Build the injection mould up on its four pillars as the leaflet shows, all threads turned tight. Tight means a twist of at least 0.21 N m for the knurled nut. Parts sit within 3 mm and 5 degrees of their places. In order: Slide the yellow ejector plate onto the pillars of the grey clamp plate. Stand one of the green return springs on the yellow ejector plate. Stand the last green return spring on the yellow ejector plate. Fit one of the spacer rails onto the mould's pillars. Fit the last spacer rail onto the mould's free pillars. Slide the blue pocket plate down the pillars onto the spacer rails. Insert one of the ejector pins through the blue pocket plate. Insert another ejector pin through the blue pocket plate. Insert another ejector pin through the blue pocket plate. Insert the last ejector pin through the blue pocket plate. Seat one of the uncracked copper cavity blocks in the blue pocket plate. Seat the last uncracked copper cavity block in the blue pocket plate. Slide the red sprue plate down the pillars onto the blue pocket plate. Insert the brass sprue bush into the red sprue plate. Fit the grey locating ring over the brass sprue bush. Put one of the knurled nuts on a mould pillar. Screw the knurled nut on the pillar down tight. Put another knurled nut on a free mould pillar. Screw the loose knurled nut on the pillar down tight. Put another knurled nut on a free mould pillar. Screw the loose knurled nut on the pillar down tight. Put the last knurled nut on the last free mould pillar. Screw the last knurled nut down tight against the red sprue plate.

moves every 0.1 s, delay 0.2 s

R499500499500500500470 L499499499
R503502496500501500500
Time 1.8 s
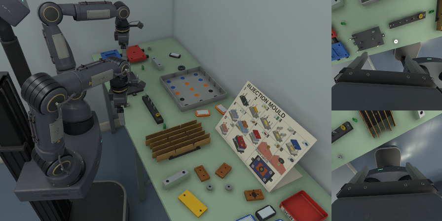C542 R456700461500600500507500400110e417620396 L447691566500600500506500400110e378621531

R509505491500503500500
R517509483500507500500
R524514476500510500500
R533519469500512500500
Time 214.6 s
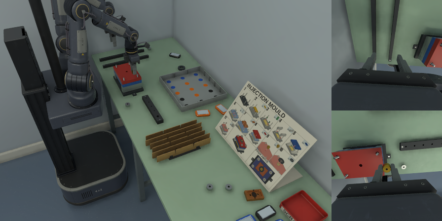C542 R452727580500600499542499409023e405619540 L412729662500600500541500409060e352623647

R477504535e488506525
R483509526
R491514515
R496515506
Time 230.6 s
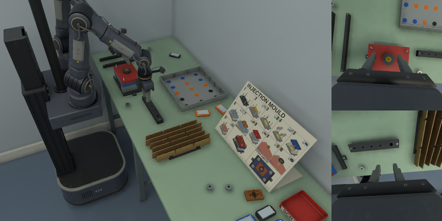C542 R475729522500600500541500409036e414620517 L442721605542589519542500409062e364618622

L512500555497500506500
L514502559497500507500
L514504561497500507500
L514506561497500507500
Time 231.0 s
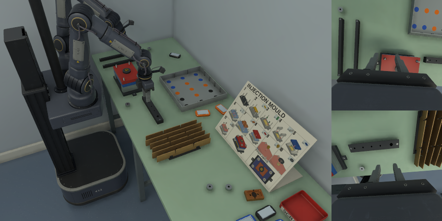C542 R475729522500600500541500409036e414620517 L447719626534593515542500409048e365620632

L514508560497500507500
L514510560497501507500
L514512560497501507500
L514513559497500507500
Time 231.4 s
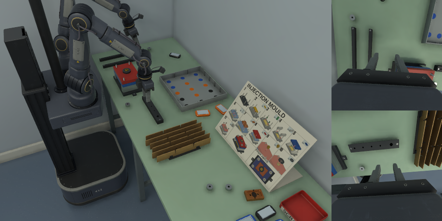C542 R475729522501600500541500409036e414620517 L454722651523597511542500409048e374623640

L514513560497500507500
L514513561497500507500
L514513558497500506500
L514513557497500506500
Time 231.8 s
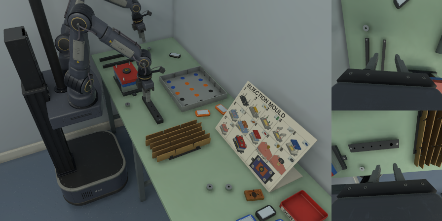C542 R475729522501600500541500409036e414620517 L460727677512599506542500409048e388633650

L511517550498500506500
L509523538499500504500
L506524523500500502500
L503523512500500501500
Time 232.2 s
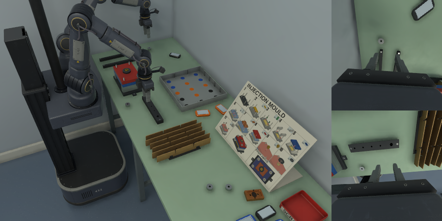C542 R475729522501600500541500409036e414620517 L466734700502600501542500409048e401650661

L501520505
L500516502
L499510500
L499506499
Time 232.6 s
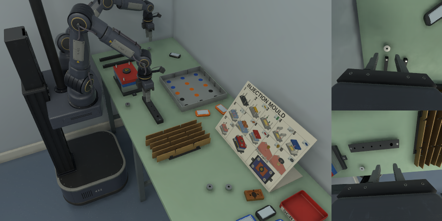C542 R475729522501600500541500409036e414620517 L468744707500600500542500409048e406660666

L499503499
hold
hold
hold
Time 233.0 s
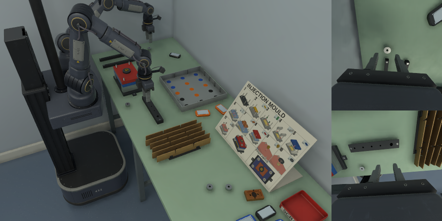C542 R475729522500600500541500409036e414620517 L468747707500600500542500409048e407661666

hold
hold
L500499499
hold
L500499499
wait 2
L499506499
L499513498
L498520498
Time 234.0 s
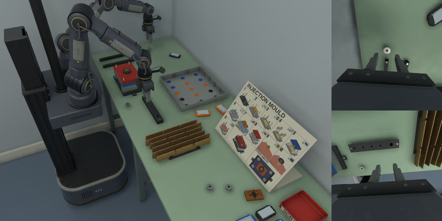C542 R475729522500600500541500409036e414620517 L469747707500600500542500409048e407661666

L498523498
L498524498
L499522499
L499518500
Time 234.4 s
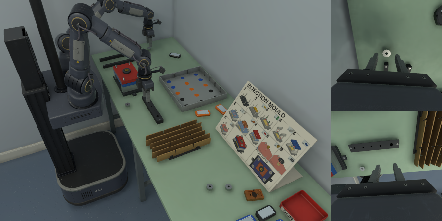C542 R475729522500600500541500409036e414620517 L468756706500600500542500409048e408664667

L500514500
L500507499
hold
hold
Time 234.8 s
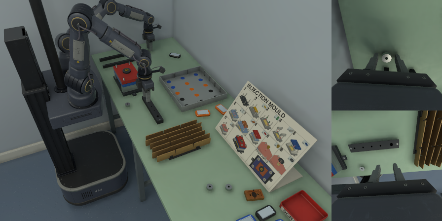C542 R475729522500600500541500409036e414620517 L468764706500600500542500409048e410668668

hold
L499499500500500500460
L499499500500500500460
L499499500500500500460
hold
L499499499500500500466
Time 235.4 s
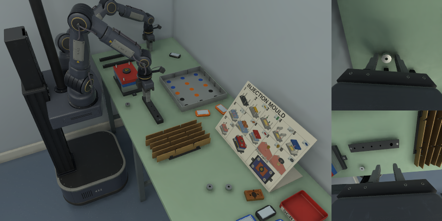C542 R475729522500600500541500409036e414620517 L468764706500600500542500409041e410668668

hold
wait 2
L499492500
L499483500
L499472499
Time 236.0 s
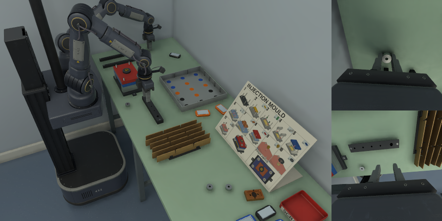C542 R475729522500600500541500409036e414620517 L468764706500600500542500409025e410668668

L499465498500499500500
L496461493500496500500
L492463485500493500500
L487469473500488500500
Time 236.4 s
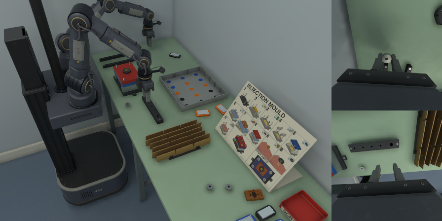C542 R475729522500600500541500409036e414620517 L468754706500600500542500409025e408663666

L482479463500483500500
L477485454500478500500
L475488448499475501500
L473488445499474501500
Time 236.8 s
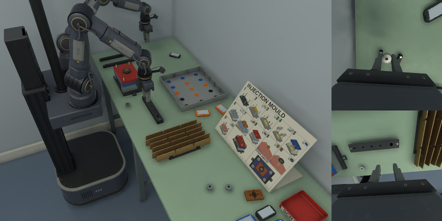C542 R475729522500600500541500409036e414620517 L463742696501600501557500418025e402649660

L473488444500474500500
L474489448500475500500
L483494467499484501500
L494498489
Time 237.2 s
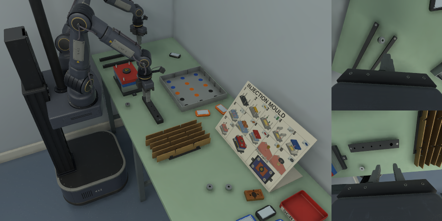C542 R475729522500600500541500409036e414620517 L452737674501600501583500444000e392634647

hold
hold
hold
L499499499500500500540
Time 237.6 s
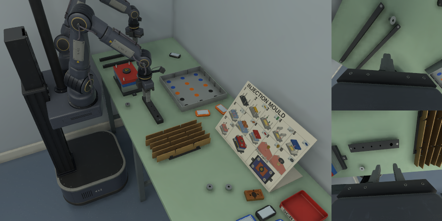C542 R475729522500600500541500409036e414620517 L448735665500600500590500456000e389630643

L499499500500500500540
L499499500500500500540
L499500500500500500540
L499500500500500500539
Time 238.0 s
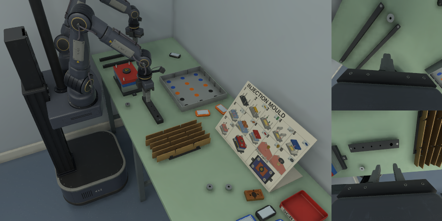C542 R475729522500600500541500409036e414620517 L448735665500600500590500456000e389630643

hold
L499499500
hold
hold
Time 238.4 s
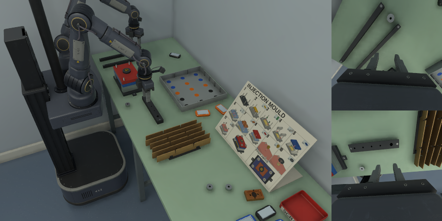C542 R475729522500600500541500409036e414620517 L448735665500600500590500456048e389630643

hold
L501500503500496499500
L504502508500491499500
L506504514500485500500
L509505518500481500500
L511507523500476500500
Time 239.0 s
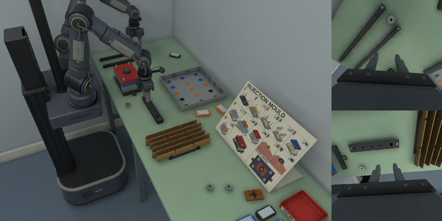C542 R475729522500600500541500409036e414620517 L449736667500600500592500461048e390631643

L513508527500471500500
L514508529500469500500
L514508528500470500500
L512507524500474499500
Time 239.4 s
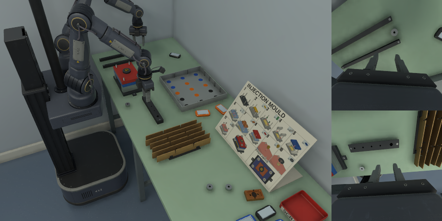C542 R475729522501600500541500409036e414620517 L454739676500600500600500495048e397636645

L510507521500478499500
L507507514501485500500
L504510509501490500500
L502510504500495499500
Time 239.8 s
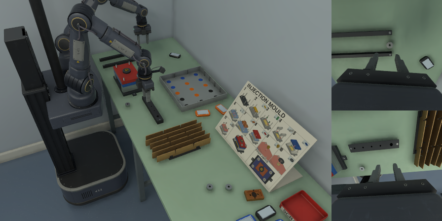C542 R475729522501600500541500409036e414620517 L460742686500600499595500532048e405643647

L500509502
L499507500
L499504499500500500500
hold
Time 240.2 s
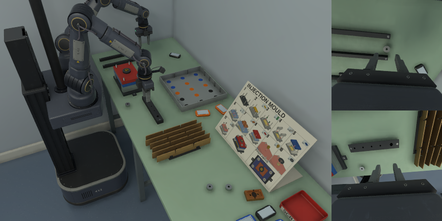C542 R475729522500600500541500409036e414620517 L461746689500600500591500542048e408647648

hold
hold
L499506500
L499513500
L499521499
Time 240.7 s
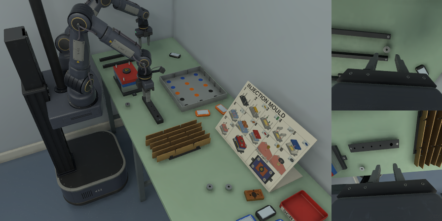C542 R475729522500600500541500409036e414620517 L461747689500600500591500542048e408647648

L499524499
L499524499501500500500
L499521500
L499518500
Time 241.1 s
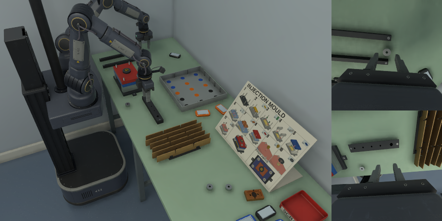C542 R475729522500600500541500409036e414620517 L461755689500600500591500542048e411651650

L499514500
L500507500
hold
L499499499
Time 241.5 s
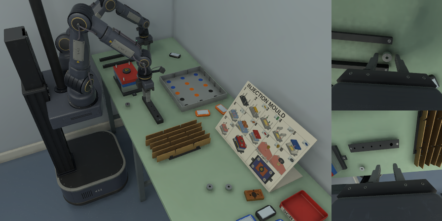C542 R475729522500600500541500409036e414620517 L461763689500600500591500542048e414655651

L499499499500500500460
L499499500500500500460
L499499500500500500460
hold
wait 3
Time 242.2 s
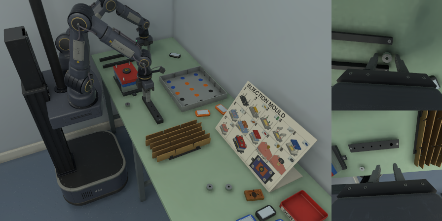C542 R475729522500600500541500409036e414620517 L461764689500600500591500542048e414655651

L499500500500500500460
L499500500500500500472
hold
hold
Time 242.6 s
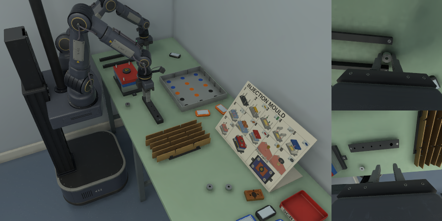C542 R475729522500600500541500409036e414620517 L461764689500600500591500542027e414655651

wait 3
L499492500
L499483500
L500471499
L499464497
L495460491
L490460482
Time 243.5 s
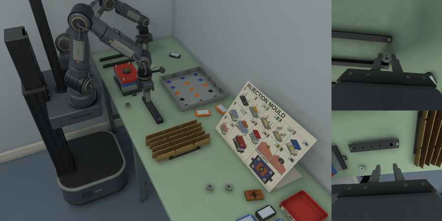C542 R475729522500600500541500409036e414620517 L461758689500600500591500542027e412652650

L483468468
L478476456
L474482448
L472484445
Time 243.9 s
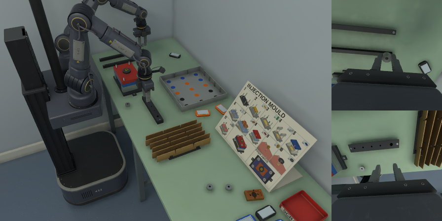C542 R475729522500600500541500409036e414620517 L457742682500600501591499542027e404640643

L472485444
L472485444
L471485442
L471486443
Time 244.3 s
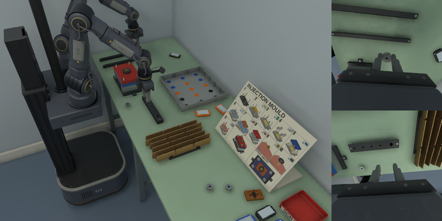C542 R475729522500600500541500409036e414620517 L446736659500600501591499542027e391628632

L471486444
L472486445
L475488450
L478491456
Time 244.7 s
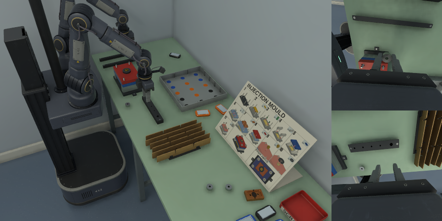C542 R475729522500600500541500409036e414620517 L434730636501600501591499542027e375621624

L481496464
L486501474
L491507484
L496511492
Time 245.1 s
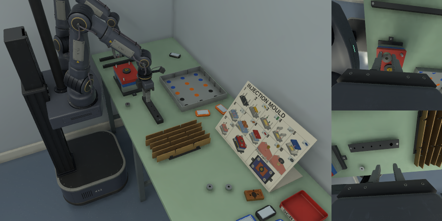C542 R475729522500600500541500409036e414620517 L425726617500600501591499542027e364618621

L498509498
hold
hold
hold
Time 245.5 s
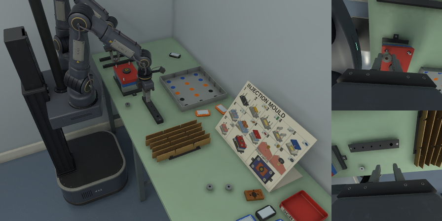C542 R475729522500600500541500409036e414620517 L423730613500600501591500542027e365618619

hold
hold
hold
L499500501
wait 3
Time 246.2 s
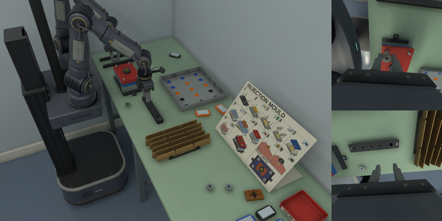C542 R475729522500600500541500409036e414620517 L423730613500600500591500542027e365618619

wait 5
L499504499
L498509498
L498512498
L498511499
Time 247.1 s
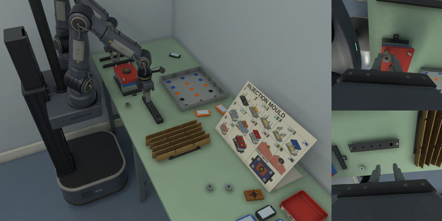C542 R475729522500600500541500409036e414620517 L423731613500600500591500542027e366618619

L498510500
L499509500
hold
hold
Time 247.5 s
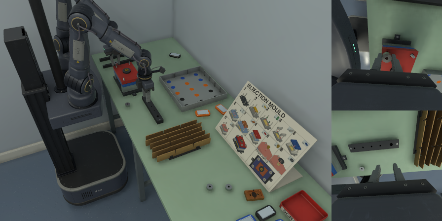C542 R475729522500600500541500409036e414620517 L422736613500600501591500542027e370619617

hold
L499503500
L499506500
hold
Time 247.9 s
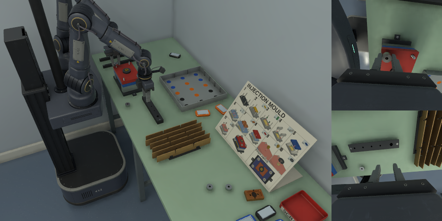C542 R475729522500600500541500409036e414620517 L423737613500600501591500542027e371619616

L499501500499504500500
L499500499499524500500
L499500499500546500500
L499500499500558500500
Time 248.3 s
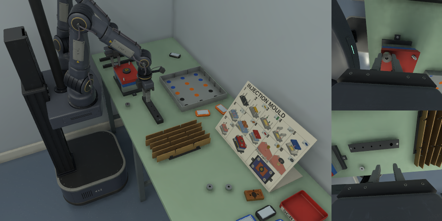C542 R475729522500600500541500409036e414620517 L422739613500600500593500537026e373620616

L498500500500560500500
L498500500499560500500
L499500500499560500500
L499500500500559500500
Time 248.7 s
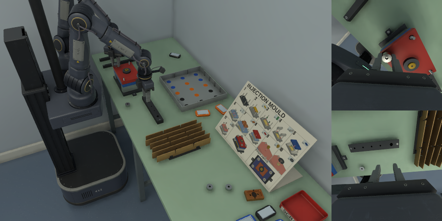C542 R475729522500600500541500409036e414620517 L422739613500600501591500458026e373620623

L499500500500560499500
L499500500500559500500
L499500500500560500500
L499500500500559500500
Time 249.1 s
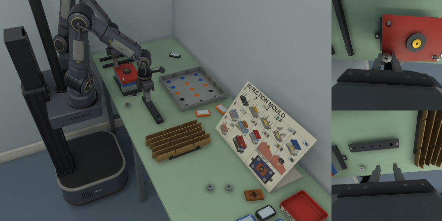C542 R475729522500600500541500409036e414620517 L422739613500600500527500404026e374621630

L499500500500560500500
L499500500500559500500
L499500500500560500500
L500500500499559500500
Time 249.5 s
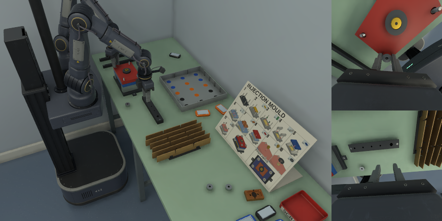C542 R475729522500600500541500409036e414620517 L422739613500600501445500417026e374622636

L500500500499559500500
L500500500500559500500
L500500500500559500500
L500500500500559500500
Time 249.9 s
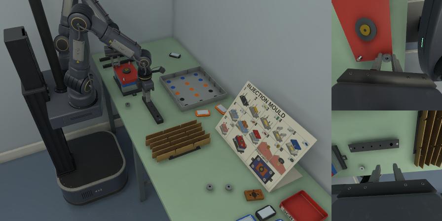C542 R475729522500600500541500409036e414620517 L422739613500600500401500488026e375624642

L500500500500559499500
L500500500500560499500
L499500499500559500500
L499500499500559500500
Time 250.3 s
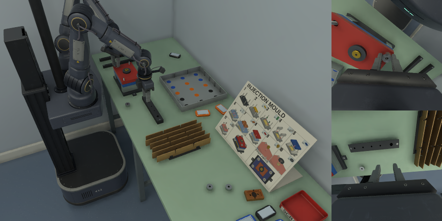C542 R475729522500600500541500409036e414620517 L423739613500600500426500567026e376627647

L499500499500556500500
L499500500500535500500
L499500500
hold
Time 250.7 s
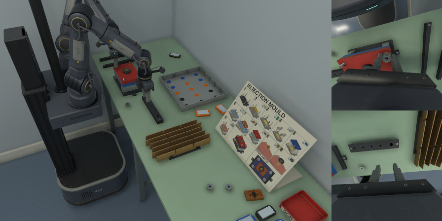C542 R475729522500600500541500409036e414620517 L423739613500600500497500600026e378629652

hold
L499500500500500500511
hold
hold
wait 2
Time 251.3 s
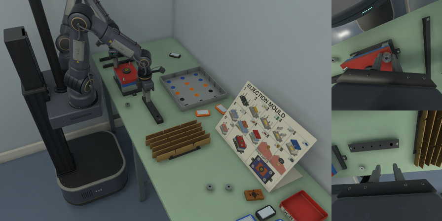C542 R475729522500600500541500409036e414620517 L423739613500600500501500600027e378630653

hold
L499500500500487500500
L499499500500465500500
L499499500500448500500
L499499499500442499500
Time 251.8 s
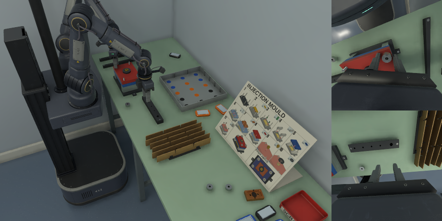C542 R475729522500600500541500409036e414620517 L423739613500600500495500600037e378630652

L498499499500442500500e496492484
L499499500500441500500
L499499500500441500500
L499500500500440500500
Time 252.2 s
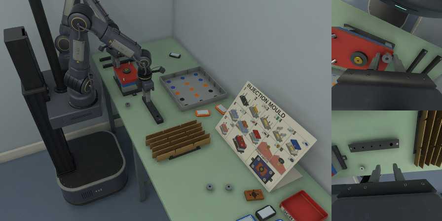C542 R475729522500600500541500409036e414620517 L422739613500600500426500567037e377627647

L499500500500441500500
L499499500500442500500
L499499500500443500500
L499500500500442500500
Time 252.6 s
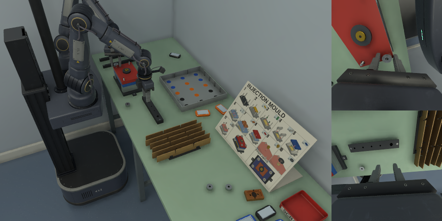C542 R475729522500600500541500409036e414620517 L423739613500600500401500488037e376625642

L499500500500442500500
L499499500500442500500
L499499500500440500500
L499500500500441500500
